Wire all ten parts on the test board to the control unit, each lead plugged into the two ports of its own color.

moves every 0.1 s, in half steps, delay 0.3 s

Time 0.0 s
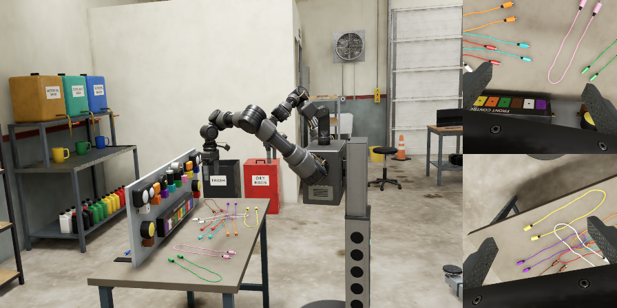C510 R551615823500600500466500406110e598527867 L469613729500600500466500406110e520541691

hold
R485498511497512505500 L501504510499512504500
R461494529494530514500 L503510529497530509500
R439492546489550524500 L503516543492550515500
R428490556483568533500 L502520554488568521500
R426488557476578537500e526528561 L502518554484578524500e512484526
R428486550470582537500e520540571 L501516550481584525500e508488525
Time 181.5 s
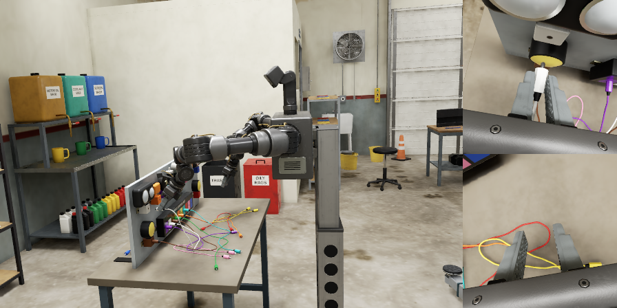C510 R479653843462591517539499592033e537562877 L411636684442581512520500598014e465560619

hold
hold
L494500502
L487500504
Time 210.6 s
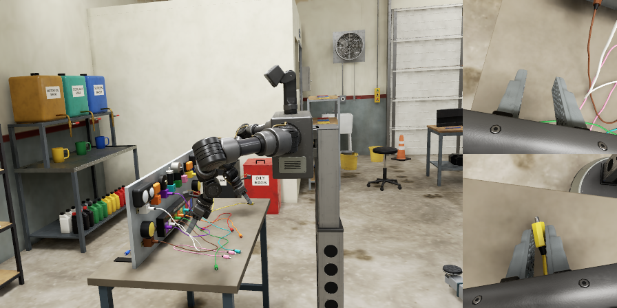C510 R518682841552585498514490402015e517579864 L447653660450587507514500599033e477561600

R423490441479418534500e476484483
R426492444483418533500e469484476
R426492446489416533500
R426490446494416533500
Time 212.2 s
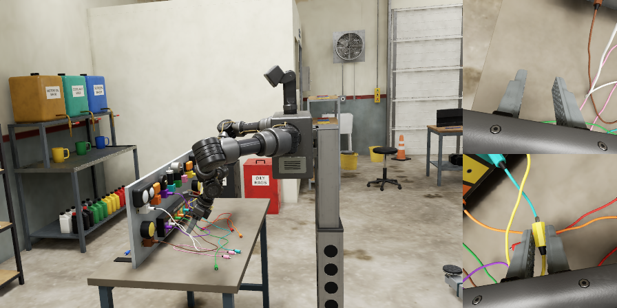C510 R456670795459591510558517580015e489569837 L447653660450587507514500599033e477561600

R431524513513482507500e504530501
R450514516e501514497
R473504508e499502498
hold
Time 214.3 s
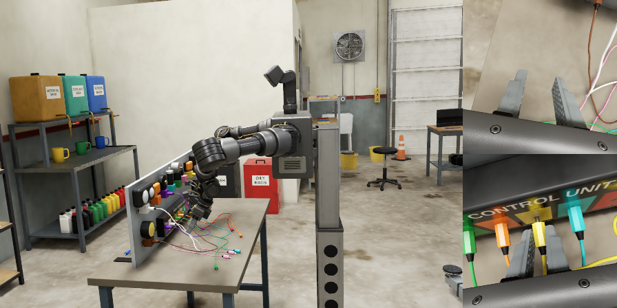C510 R425675791442581512520500598015e485577827 L447653660450587507514500599033e477561600

R463498510502502508500
R465500509
hold
R473498508
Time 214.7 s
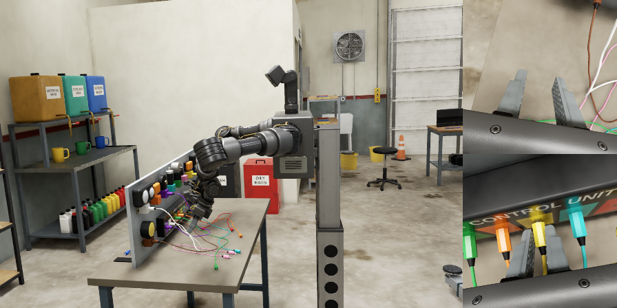C510 R423675791442581512520500598015e485577827 L447653660450586507514500599033e477561600

R487498504499502504500
R503500501501502502500
R504500501
hold
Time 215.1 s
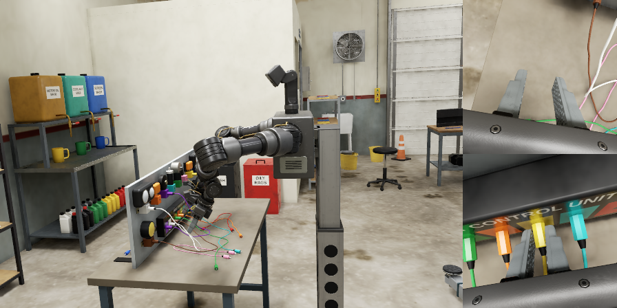C510 R423675792442581512520500598015e485577826 L448653660450586507514500599033e477561600

hold
R504500501
L499500503
R500500500
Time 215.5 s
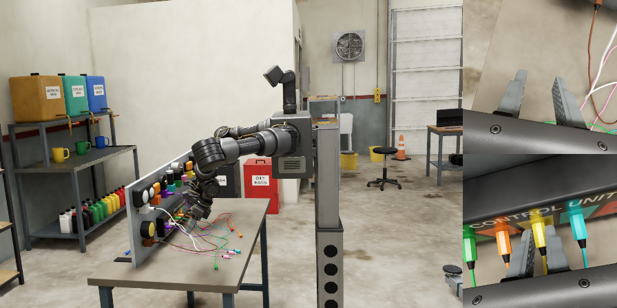C510 R423675792442580512520500598015e485577827 L446653660450587507514500599033e477561600

hold
hold
hold
R500500500 L500500500
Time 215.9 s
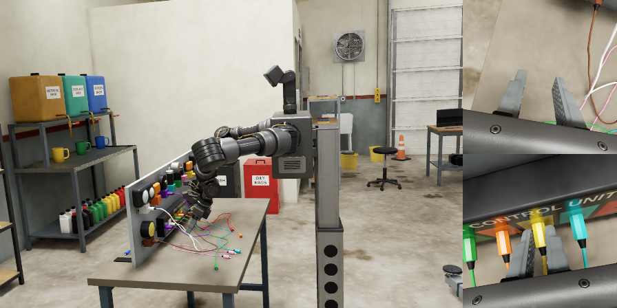C510 R423675791442580512520500598015e485577827 L446653660450587507514500599033e477561600

hold
hold
hold
R500500500500500500512
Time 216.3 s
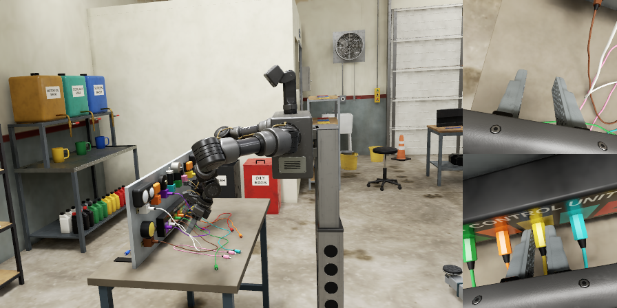C510 R423675791442580512520500598015e485577827 L446654660450587507514500599033e477561600

hold
hold
hold
R506494500
R524476497
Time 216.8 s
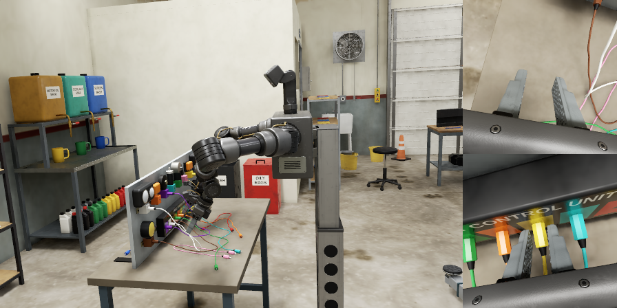C510 R423675792442580512520500598026e485577827 L446653660450587507514500599033e477561600

R548458493501494496500
R578458488506472486500
R596472486511446474506
R600492485511426467500e531470559
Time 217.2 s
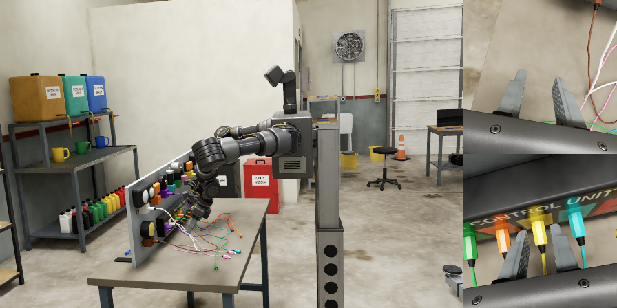C510 R425674791442580512520500598027e485576828 L446654660450587507514500599033e477561600

R592506486509418468500e536488560
R584516486504414472500e534492554
R579516485499412477500e537504551
R575516487495410483500e542516552
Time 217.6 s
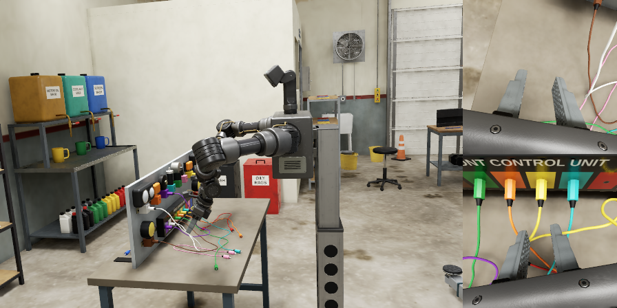C510 R441668788452588501489494599027e489568837 L447653660450587507514500599033e477561600

R577516486489410487500e537514545
R575516487485412492500e533510538
R575516487480412496500e534528533
R579518484475412501500
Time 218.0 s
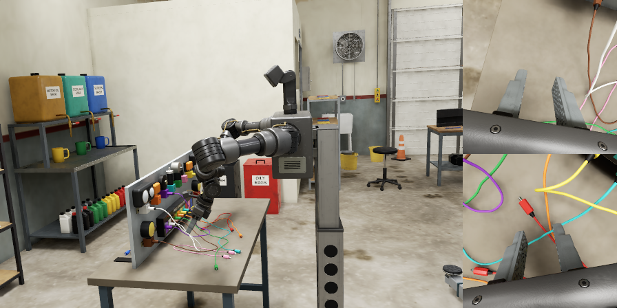C510 R457671786473594479435498576033e496569847 L446653660450587507514500599033e477561600

R578520482470416505500
R575526478469426510500
R567532475471438509500
R548536472479458507500
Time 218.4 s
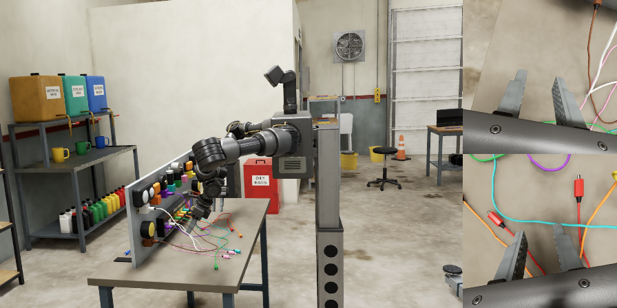C510 R472674783495590457403507525033e503573854 L446654660450587507514500599033e477561600

R525534473487476504500
R509522482494490502500
R502508493498496501500
hold
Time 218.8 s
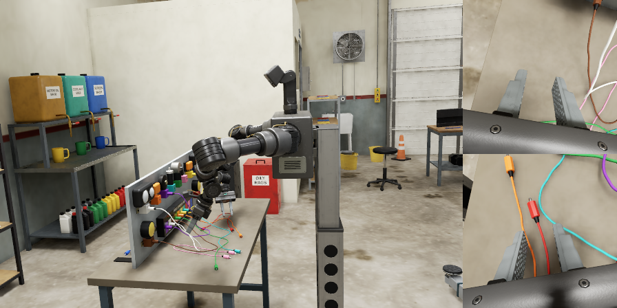C510 R485679779511582444401503484033e505580854 L447653660450587507514500599033e477561600

hold
hold
hold
hold
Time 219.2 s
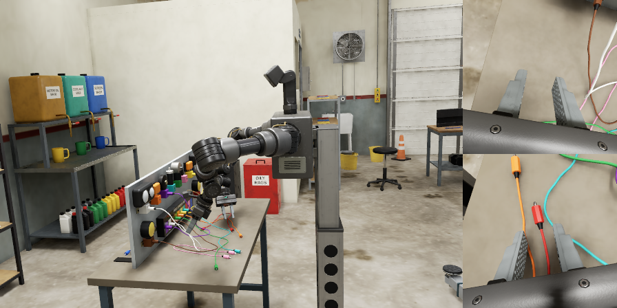C510 R487683776514580441403500477033e504582853 L446654660450587507514500599033e477561600

R499498498
hold
hold
hold
R500500500500500500489
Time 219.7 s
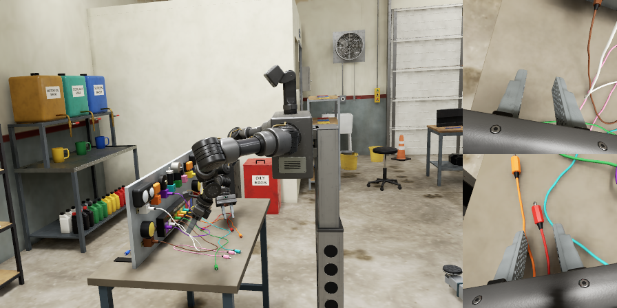C510 R486683776514580441403501477033e504582853 L446653660450587507514500599033e477561600

hold
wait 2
R501504502
R498520515500496500500
R496536522500494500500
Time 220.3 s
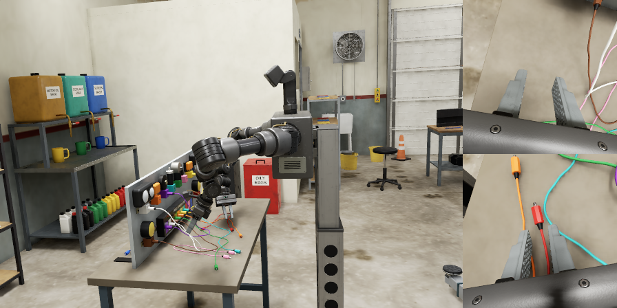C510 R486683776514580441403501477022e504582852 L446653660450587507514500599033e477561600

R500548508500494500500
R506552486501496502500
R507542477
R505526482
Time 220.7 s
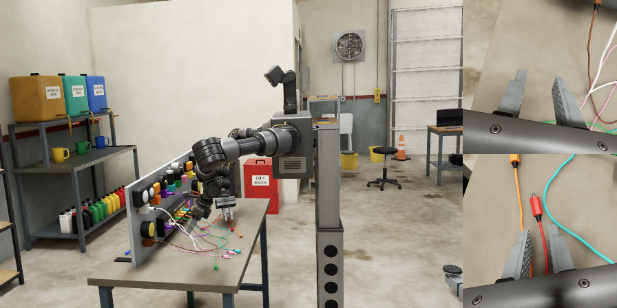C510 R486687778516580442403500475022e504584852 L447653660450587507514500599033e477561600

R503512489500500500500
R503506495
R503500489
R506500479
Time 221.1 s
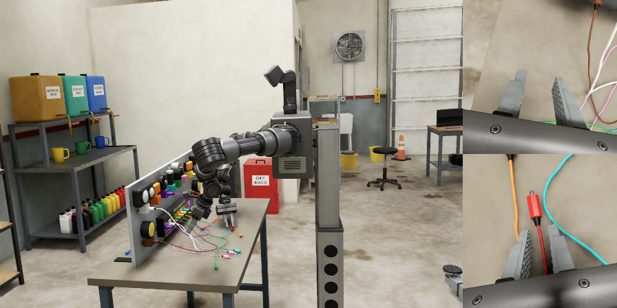C510 R487694775516580442404500473022e502590848 L446653660450587507514500599033e477561600

R509500470
R511500467
R509498470
R505498477
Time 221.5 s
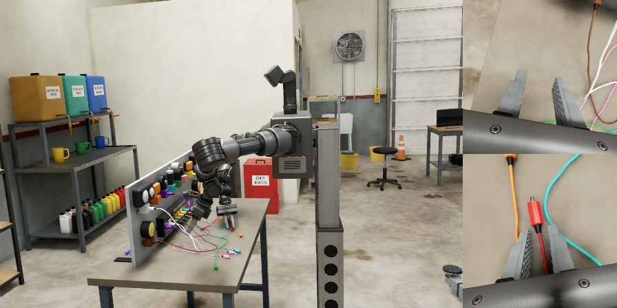C510 R488695772516580442404500473022e502591846 L446653660450587507514500599033e477561600

R503500489
R501500496500500500486
hold
hold
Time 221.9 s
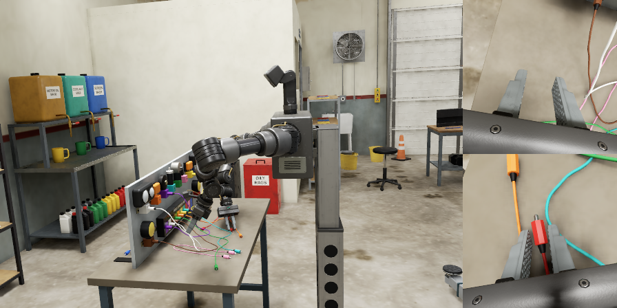C510 R489695767516580442404500473022e501593844 L446653660450587507514500599033e477561600

hold
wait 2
R501466504
R504430511500502500500e506446534
R507400536500508500500e525426559
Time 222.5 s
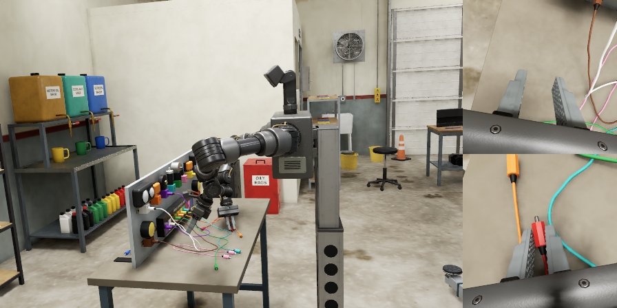C510 R489695766516580442404500473015e500593844 L446653660450587507514500599033e477561600

R515394562500514500500e548414579
R521396588498518501500e581422596
R526406603497520499500e609442600
R528414615499520498500
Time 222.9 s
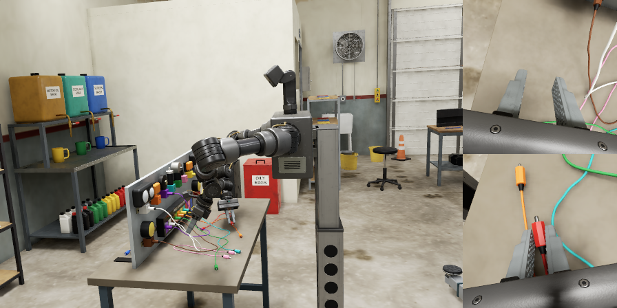C510 R490684769515580442403500475015e502585850 L446654660450587507514500599033e477561600

R529416619499522498500
R527418617500524500500
R527418617500526500500
R527418617499526498500
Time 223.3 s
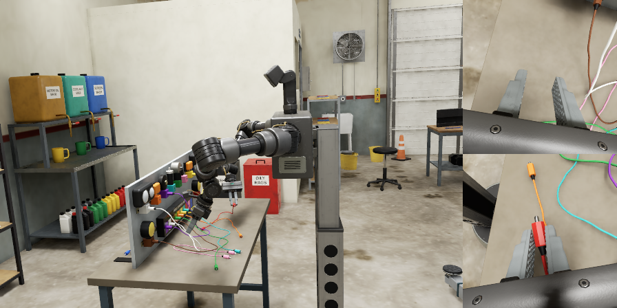C510 R495664788507580440401500488015e522571869 L446653660450587507514500599033e477561600

R527418619499526498500
R527418617501528497500
R527418617502530499500
R523416614500530500500
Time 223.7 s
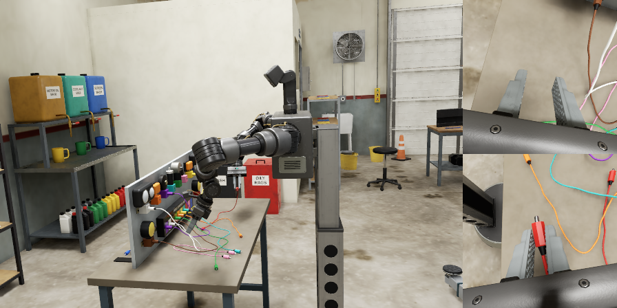C510 R500648811496580440400499506015e551562881 L446653660450587507514500599033e477561600

R522412615499532498500
R520410611499532498500
R519410605499532498500
R513420588499526498500
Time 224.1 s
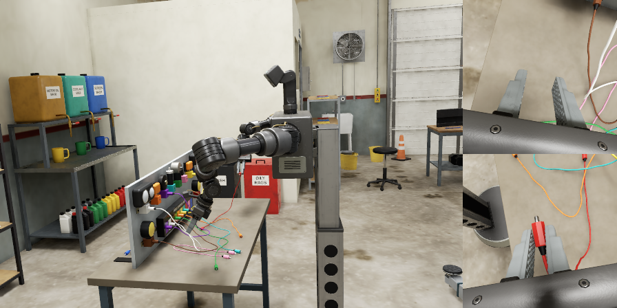C510 R504634831486580442403499523015e577563882 L447653660450587507514500599033e477561600

R509436568501520497500e512488498
R505450551501516497500e510474499
R506458544502516499500e514466498 Le498500501
R507460542500514500500e513462496 Le498500501
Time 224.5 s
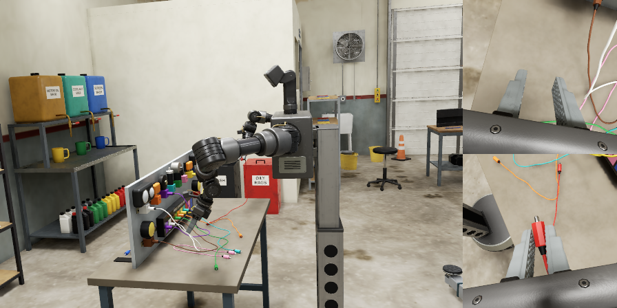C510 R509616853473580446410500543015e588565881 L447653660450587507514500599033e477561600

R509456548500514500500e515456495
R507454550500516500500e513454494
R507444556500520500500e512448492
R510438564500522500500e512442490
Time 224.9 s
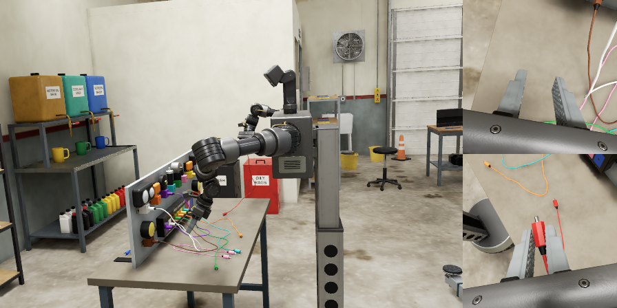C510 R510606863468580449415500553015e591559880 L446653660450587507514500599033e477561600

R513430574500524500500e507430487
R514420584500526500500e504408480
R515412594500530500500e499382469
R513406603502534499500e487366458
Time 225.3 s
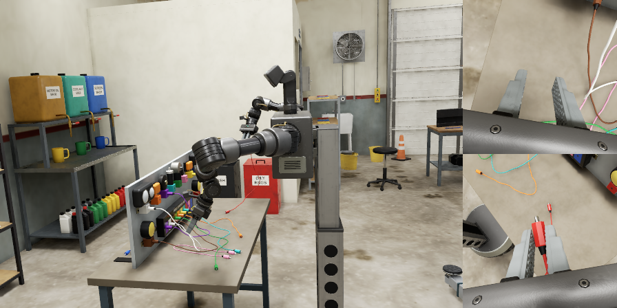C510 R512595875462580454424500564015e593549879 L446653660450587507514500599033e477562600

R508412604502534499500e470380457
R486460582502534499500
R462526554500534500500
R449578518500532500500
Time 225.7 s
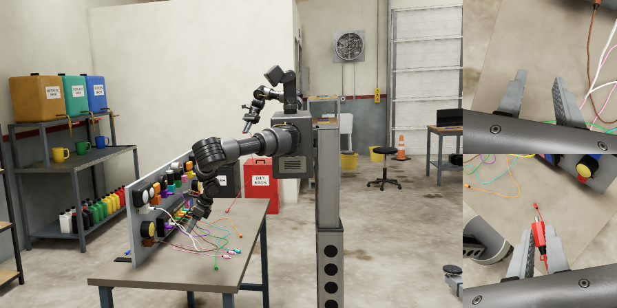C510 R515578893453580462438501578015e592527873 L447653660450587507514500599033e477561600

R450594495500528500500
R453596477500526500500
R452594467500524500500
R446600461502526499500
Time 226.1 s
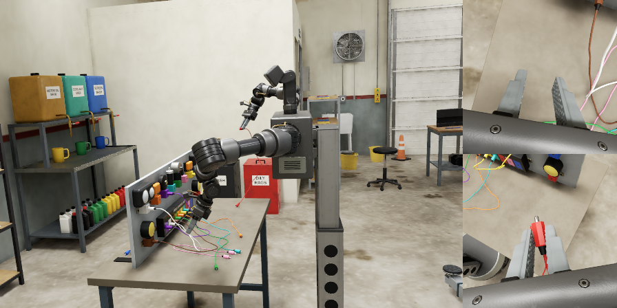C510 R509578905447580474457501590015e589527874 L446654660451587507514500599033e477562600

R441616458502528499500
R439624459500528500500
R440628462500528500500
R440626462500528500500
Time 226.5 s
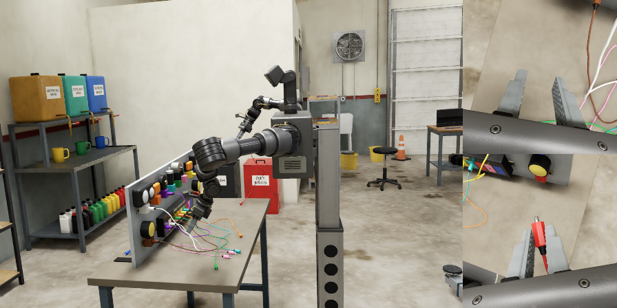C510 R500597899443581484473500596015e593544878 L447653660450587507514500599033e477562600

R442626462501526502500
R441628458500526500500
R441628458500524500500
R441626460500522500500
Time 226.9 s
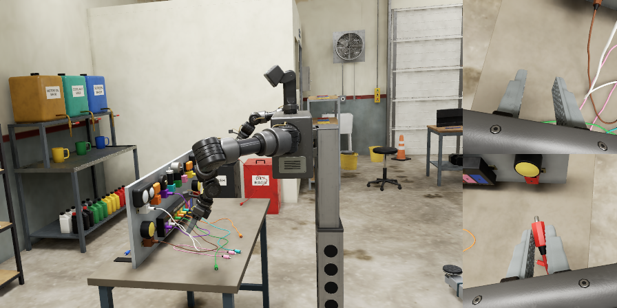C510 R487622892441581495492500600015e587553881 L447653660450587507514500599033e477562600

R442628464502520499500
R437624467502518499500
R429620474502516499500
R421602489499512498500
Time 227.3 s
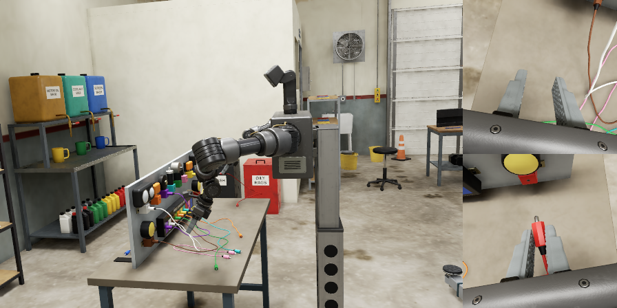C510 R475646883440580504508501600015e574567882 L446653660450587507514500599033e477562600

R415580504e409574466
R424548511e423548470
R443524512502500499500e442528476
R471510509
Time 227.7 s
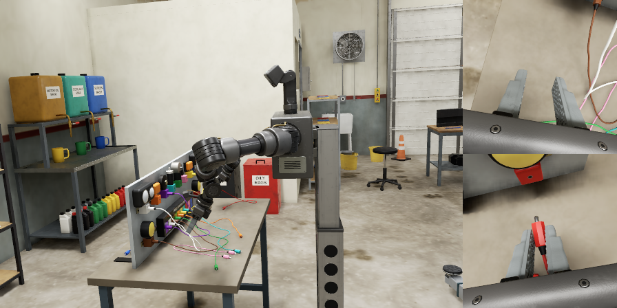C510 R460669878441580511519501598015e558587878 L447653660450587507514500599033e477562600

R491502505
hold
hold
hold
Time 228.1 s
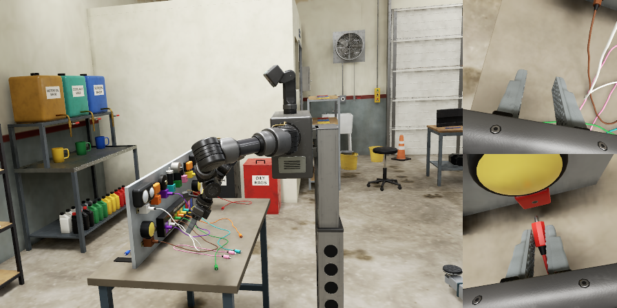C510 R448676880442581512520500598015e546593874 L446654660450587507514500599033e477561600

hold
R488500502
R478500505
R474500504
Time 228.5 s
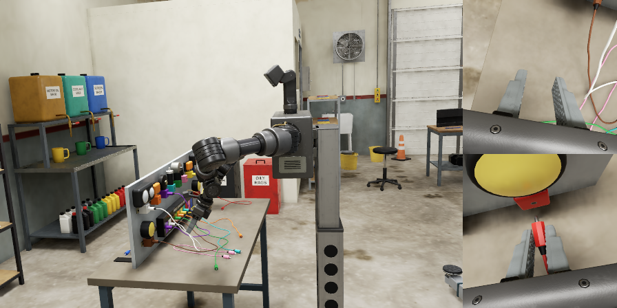C510 R448676880442580512520500598015e545594874 L447653660450587507514500599033e477562600

R480500504
R482500504
R483498505
R473496507501502504500
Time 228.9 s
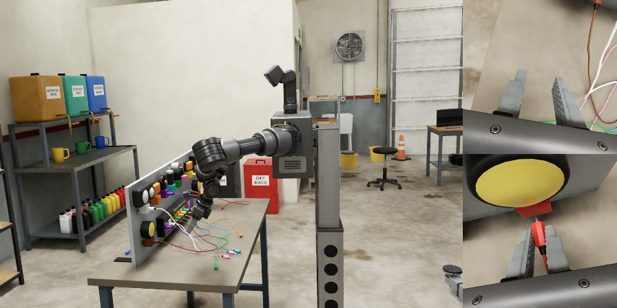C510 R444676881442580512520500598015e542594872 L447653660450587507514500599033e477561600

R463496510502502508500
R463498510
R463498510 L496502501
R471498507
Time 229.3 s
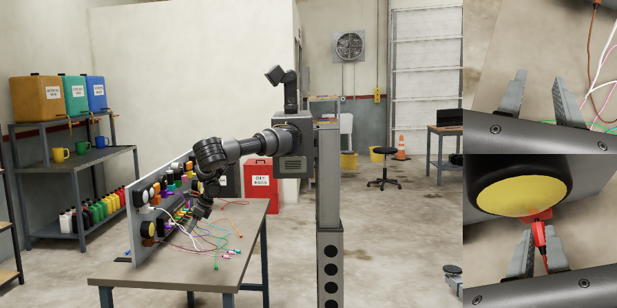C510 R443676881443581511520500598015e539595871 L447653660450586507514500599033e477561600

R473498507
R487498504501502504500
R502498499501502502500
R504498499
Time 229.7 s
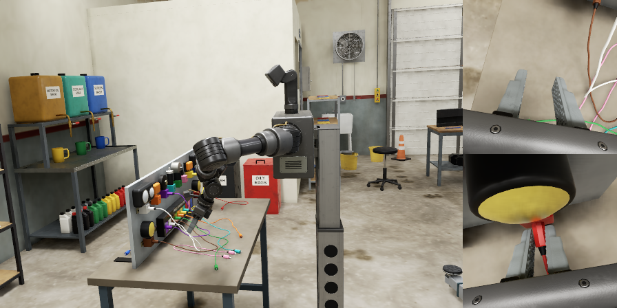C510 R441676881443581512520500598015e538596870 L447653660450586507515500599033e477561600

R504498499
L501500497
hold
R504498499 L499500503
